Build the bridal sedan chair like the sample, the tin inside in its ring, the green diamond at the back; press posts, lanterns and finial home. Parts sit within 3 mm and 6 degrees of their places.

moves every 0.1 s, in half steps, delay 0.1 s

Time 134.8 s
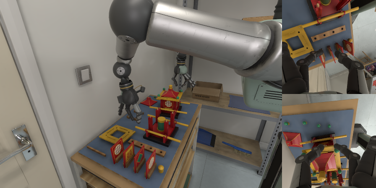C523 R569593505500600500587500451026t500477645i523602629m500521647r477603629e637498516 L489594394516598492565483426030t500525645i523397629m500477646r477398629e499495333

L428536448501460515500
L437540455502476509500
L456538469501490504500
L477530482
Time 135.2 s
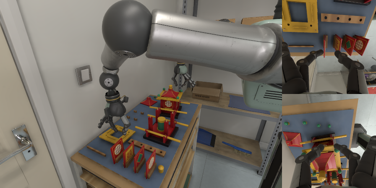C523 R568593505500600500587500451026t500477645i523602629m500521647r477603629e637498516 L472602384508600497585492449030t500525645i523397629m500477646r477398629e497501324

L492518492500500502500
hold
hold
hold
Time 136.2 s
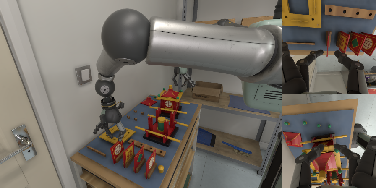C523 R568593505500600500587500451026t500477645i523602629m500521647r477603629e637498516 L469606382507600496586492450030t500525645i523397629m500477646r477398629e496503324

hold
L500510498t500498500m500502500
L500522498t500496500m500504500
L500532500
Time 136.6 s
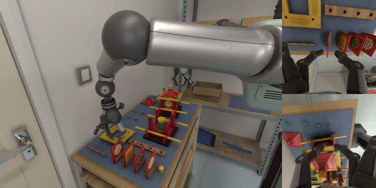C523 R568593505500600500587500451026t500477645i523602629m500521647r477603629e637498516 L469608382507600496586492450029t500524645i523397629m500478646r477398629e496504325

L500534500t500496500m500504500
L502530498t500496500m500504500
L502524498t500496500
L502512498t500496500m500504500
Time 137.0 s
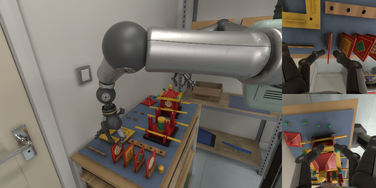C523 R568593505500600500587500451026t500477645i523602629m500521647r477603629e637498516 L469615382507600496586492450020t500519645i523397629m500482646r477398629e496508326

Lt500496500m500504500
Lt500496500
Lt500496500m500504500
L500498498t500496500m500504500
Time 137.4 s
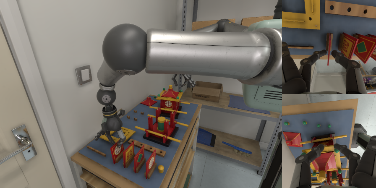C523 R568593505500600500587500451026t500477645i523602629m500521647r477603629e637498516 L469616382507600496586492450011t500515644i523397629m500486646r477398629e496509326

Lt500496500m500504500
Lt500496500m500504500
Lt500496500m500504500
Lt500496500m500504500
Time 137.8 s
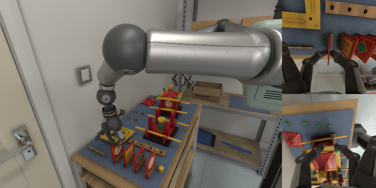C523 R568593505500600500587500451026t500477645i523602629m500521647r477603629e637498516 L469616382507600496586492450002t500511645i523397629m500491646r477398629e496509326

Lt500498499m500504498
Lt500490495i500505504m500516492r500504503
Lt500483491i500506505m500526485r500506505
L502496498t500481490i500506505m500528483r500506505
L502482498t500481490i500506505m500528483r500506505
L502464498i500506505r500506505
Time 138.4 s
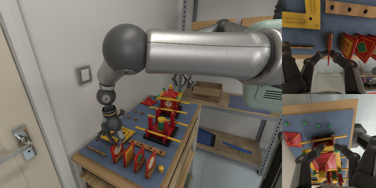C523 R568593505500600500587500451026t500477645i523602629m500521647r477603629e637498516 L469616382507600496586492450000t500509644i523402632m500493646r477402632e496509326

L506438501i500507505r500507505
L511414505500506500500i500507504r500507504
L524408512502524498500i500507504r500507504e511446496
L540414522504544499500i500507504r500507504e513446499
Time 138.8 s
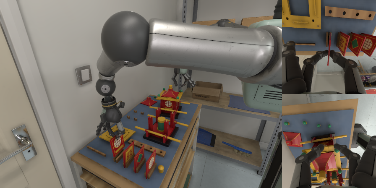C523 R568593505500600500587500451026t500477645i523602629m500521647r477603629e637498516 L469604383506600497585493448000t500509644i523410639m500493646r477410639e497503324

L549426528506558499500i500507504r500507504e512454501
L554442531506562499500i500507504r500507504e511462505
L559450536508566500500e512462511
L561458537508566500500i500503501r500504502
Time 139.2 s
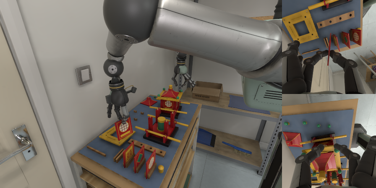C523 R568593505500600500587500451026t500477645i523602629m500521647r477603629e637498516 L479587388505600499558496419000t500509644i523418643m500493646r477418643e499492323

L565466538506566499500
L569472538506566499500
L571474541508566502500i500501500
L571480541508566502500e510476529
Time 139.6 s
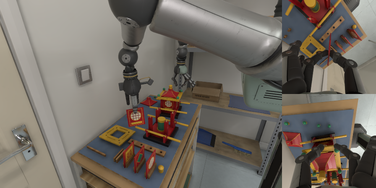C523 R568593505500600500587500451026t500477645i523602629m500521647r477603629e637498516 L493580397505600501512501401000t500509644i523421645m500493646r477422645e502486325

L572486543507564504500
L572492543507562504500
L574502544506548501500
L571512541504532501500
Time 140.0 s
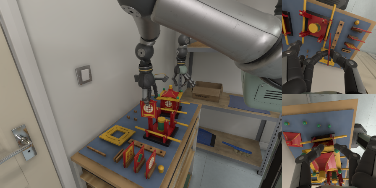C523 R569593505500600500587500451026t500477645i523602629m500521647r477603629e637498516 L509577407504600505463506407000t500509644i523422645m500493646r477422645e504481332

L549522528502518500500
L524524514
L508516502
L501504496
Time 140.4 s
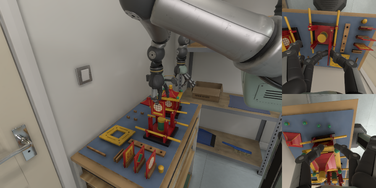C523 R569593505500600500587500451026t500477645i523602629m500521647r477603629e637498516 L520581414504600505449507414000t500509644i523422645m500493646r477422645e504483341

hold
hold
L503504497498500502500
L501510496495500503500e504496517
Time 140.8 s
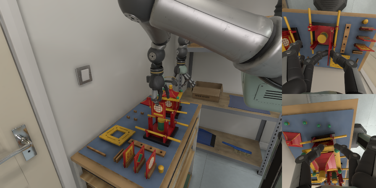C523 R568593505500600500587500451026t500477645i523602629m500521647r477603629e637498516 L520582414504600506449507414000t500509644i523422645m500493646r477422645e503483341

L501512496
L500510498
L501512496
L501512496
